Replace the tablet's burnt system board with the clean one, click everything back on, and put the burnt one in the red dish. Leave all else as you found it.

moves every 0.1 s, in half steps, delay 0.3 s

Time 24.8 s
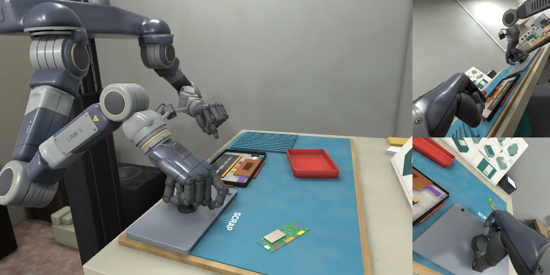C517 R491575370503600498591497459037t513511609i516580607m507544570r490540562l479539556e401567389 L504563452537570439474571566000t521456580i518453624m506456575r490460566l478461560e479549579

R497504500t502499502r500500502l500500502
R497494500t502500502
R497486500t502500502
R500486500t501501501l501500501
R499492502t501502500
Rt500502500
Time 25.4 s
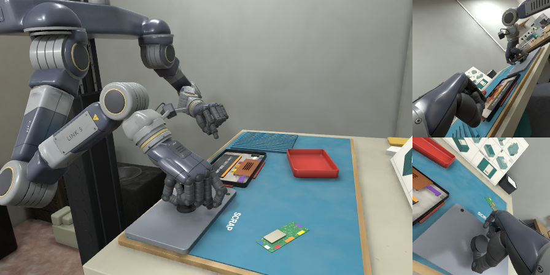C517 R491574370502600499591497459037t515509610i516577608m507544574r490540565l478539559e402567388 L504563451537570439474571566000t521456580i518453624m506456575r490460566l478461560e479549579

Rt500502499
Rt499502499
R500492503t499501500i500495500 L504502495
R504474508 L514506478502496504500
R510466520500496500500t500501500i500499500 L522512459505492506500
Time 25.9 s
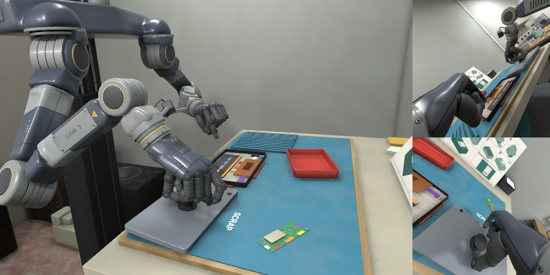C517 R491573370503600498591497459034t516511611i516577608m507544574r490540566l479539560e402566388 L504563451537570439474571566000t521456580i518453624m506456575r490460566l478461560e479549579

R522480538500492497500t500506497i500498499m500500499l500500499 L529516447508490506500
R535492557500490497500t501510496i501495498m500500497r500500497l500500497 L532516442508488506500
R545498574500488497500t501504496i500498500m499500500r500500501l500499500e539494486 L531514443507488507500
R548498584500486497500t501502498m500500501r500500501l500500501e545492486 L527516453505490506500
R550498588500486497500t501501499i500501501m500500502e554492490 L518522468505494504500
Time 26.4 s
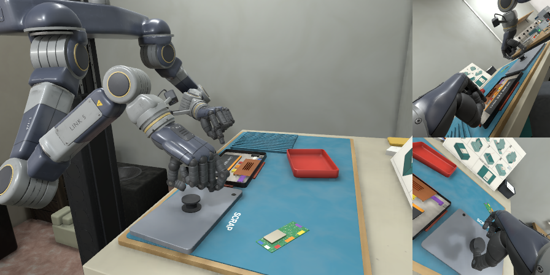C517 R494568374504600498592496462030t515514610i516574608m507544574r490540566l479539560e405564384 L509565443537574443468567567000t521456580i518453624m506456575r490460566l478461560e490553568

R551498586500486497500t500503499i500497499m500500499r500500499l500501500e559492493 L510528483502496501500
R551500586498484496500t500499500i500501500m500500501r499500500l500500501e562490496 L505530494500498500500
R547500581498486496500t500501500i500501500l500499500e560490499 L500528500
R541502569500488497500m500500501r500500501e552492503 L500526503i499496501
R531510552501490498500t500502500e533498509 L503530502i499497501
